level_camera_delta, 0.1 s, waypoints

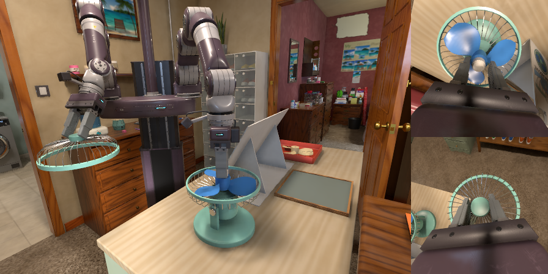R -375 129 577, -14 77 -63, -98 0 21, 42. L 35 233 521, 0 100 -1, 15 1 99, 42. Base. Camera 407, -1 26 96, 100 5 0

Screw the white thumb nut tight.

R500500500500500500490 L499500500500438500500 B500500499
